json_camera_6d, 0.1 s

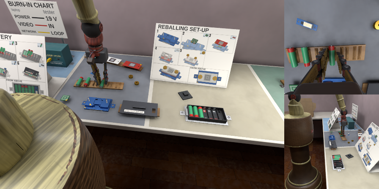R -212 -76 848, -2 73 68, 100 7 -5, 26. Base. Camera 569, 2 -73 -69
{"arm": {"position": [-0.212, -0.076, 0.848], "rotation": [0.083, -0.681, 0.727, 0.996, 0.073, -0.046], "gripper": 0.026}, "base": [0.000, 0.000, 0.000]}

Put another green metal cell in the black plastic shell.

{"arm": {"position": [-0.212, -0.075, 0.848], "rotation": [0.083, -0.684, 0.724, 0.996, 0.073, -0.046], "gripper": 0.026}, "base": [0.000, 0.000, 0.000]}
